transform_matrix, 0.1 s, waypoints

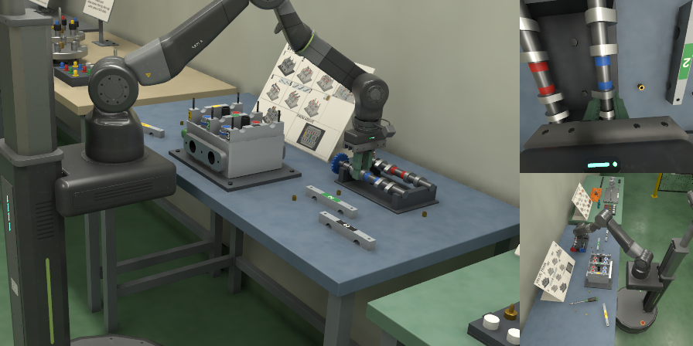R 604 -330 45, 0 0 -100, -100 2 0, 22. Base. Camera -647 -1530 695, 57 74 -36, 81 -59 5
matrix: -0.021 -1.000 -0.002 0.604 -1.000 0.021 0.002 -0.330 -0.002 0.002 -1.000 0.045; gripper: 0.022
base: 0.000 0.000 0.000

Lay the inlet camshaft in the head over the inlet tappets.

matrix: -0.019 -1.000 -0.001 0.601 -1.000 0.019 -0.007 -0.327 0.007 0.001 -1.000 0.103; gripper: 0.000
